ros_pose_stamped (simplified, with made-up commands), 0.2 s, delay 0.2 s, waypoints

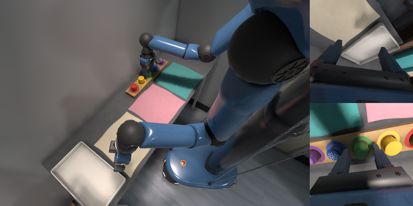R 561 -70 64, 0 0 -100, 0 100 0, 58. L 311 444 158, 27 19 -95, -56 83 0, 94. Base. Camera 107 490 748, 33 -46 -83, -82 -58 -1
right_pose: {position: {x: 0.5610, y: -0.0697, z: 0.0635}, orientation: {x: 0.001, y: -1.000, z: 0.002, w: 0.000}}
right_gripper: {position: 0.0584}
left_pose: {position: {x: 0.3111, y: 0.4441, z: 0.1579}, orientation: {x: -0.291, y: 0.943, z: 0.050, w: 0.157}}
left_gripper: {position: 0.0940}
base: {forward: 0.0000, left: 0.0000, turn_left: 0.000}

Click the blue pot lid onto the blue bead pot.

right_pose: {position: {x: 0.5569, y: -0.0726, z: 0.0835}, orientation: {x: 0.000, y: -1.000, z: 0.000, w: 0.000}}
left_pose: {position: {x: 0.3119, y: 0.4433, z: 0.1575}, orientation: {x: -0.286, y: 0.944, z: 0.049, w: 0.156}}
base: {forward: 0.0001, left: 0.0002, turn_left: 0.000}
